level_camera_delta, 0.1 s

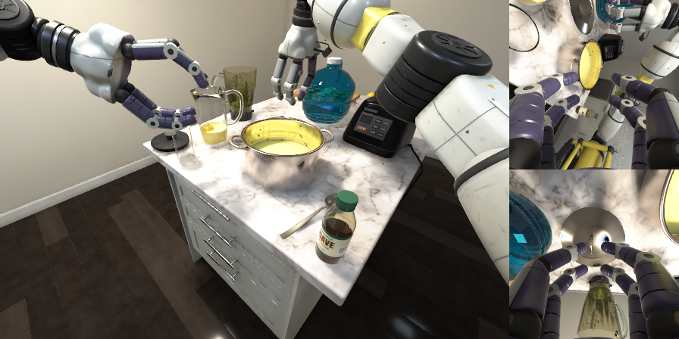R 146 253 864, -6 99 15, -68 7 -73, 29, tips 29 -27 234, 29 28 235, -29 28 235, -29 -28 235. L -155 163 542, 87 44 21, 43 -90 10, 70, tips 29 48 234, 29 -48 234, -29 -48 235, -29 48 234. Camera 415, 0 58 81, 100 0 0

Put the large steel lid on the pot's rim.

R497532516504501498500t500500500i500500500m500500500r500500500 L500500500500500500499t500500500i500500500m500500500r500500500
